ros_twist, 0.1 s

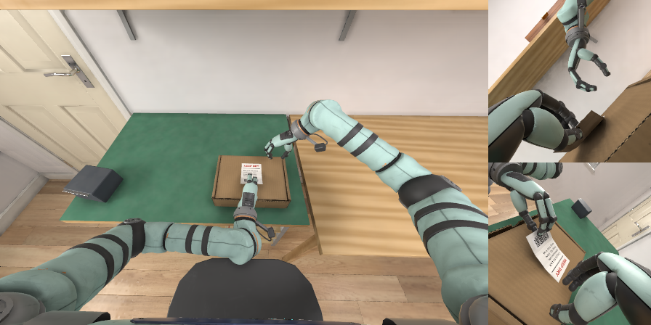R 503 -111 136, 0 0 -100, 7 100 0, 30, tips 13 18 104, 18 60 105, 3 61 105. L 409 -20 104, 76 -4 -64, -64 6 -77, 0, tips 14 -36 104, 18 -46 102, 4 -45 99. Base. Camera 131 0 592, 60 1 -80, 2 -100 0

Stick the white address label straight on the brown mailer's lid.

right_twist: {linear: {x: -0.007, y: 0.131, z: -0.041}, angular: {x: 0.00, y: 0.00, z: 0.00}}
right_gripper: {position: 0.030}
right_thumb: {thumb_x: 0.000, thumb_y: 0.000, thumb_z: 0.000}
right_index: {index_x: 0.000, index_y: 0.000, index_z: 0.000}
right_middle: {middle_x: 0.000, middle_y: 0.000, middle_z: 0.000}
left_twist: {linear: {x: 0.000, y: 0.000, z: 0.000}, angular: {x: 0.00, y: 0.00, z: 0.00}}
left_gripper: {position: 0.000}
left_thumb: {thumb_x: 0.000, thumb_y: 0.000, thumb_z: 0.000}
left_index: {index_x: 0.000, index_y: 0.000, index_z: 0.000}
left_middle: {middle_x: 0.000, middle_y: 0.000, middle_z: 0.000}
cmd_vel: {linear: {x: 0.000, y: 0.000}, angular: {z: 0.00}}
